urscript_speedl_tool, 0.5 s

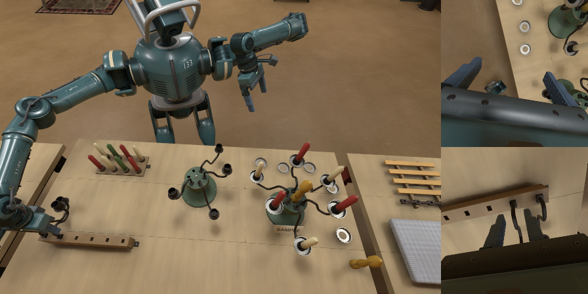R -561 725 147, 0 100 -4, -100 1 6, 34. L 149 536 584, 37 91 -21, -47 -1 -88, 110. Base. Camera 846, 1 83 56, 100 -1 0

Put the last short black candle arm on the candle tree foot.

speedl(in_tool([0.000, 0.000, 0.065, 0.00, 0.00, 0.00]), a=5) # right
rq_move(255) # right
speedl(in_tool([0.000, 0.000, 0.000, 0.00, 0.00, 0.00]), a=5) # left
rq_move(0) # left
set_base([0.000, 0.000, 0.000])
